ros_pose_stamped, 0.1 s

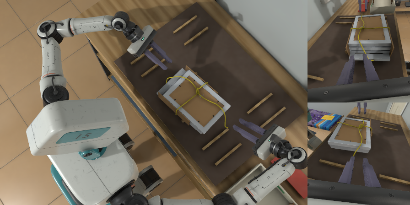R 555 -234 907, -12 83 -55, 99 14 -1, 25. L 492 151 919, 26 -77 -59, -95 -31 -1, 26. Base. Camera 162 -298 2160, 14 27 -95, 79 -61 -5
right_pose: {position: {x: 0.5550, y: -0.2339, z: 0.9072}, orientation: {x: -0.580, y: -0.661, z: -0.308, w: 0.362}}
right_gripper: {position: 0.0255}
left_pose: {position: {x: 0.4921, y: 0.1506, z: 0.9193}, orientation: {x: 0.720, y: -0.523, z: 0.371, w: 0.264}}
left_gripper: {position: 0.0257}
base: {forward: 0.0000, left: 0.0000, turn_left: 0.000}

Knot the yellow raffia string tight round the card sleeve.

right_pose: {position: {x: 0.5540, y: -0.2339, z: 0.9083}, orientation: {x: -0.582, y: -0.663, z: -0.305, w: 0.359}}
left_pose: {position: {x: 0.4921, y: 0.1506, z: 0.9203}, orientation: {x: 0.721, y: -0.523, z: 0.371, w: 0.264}}
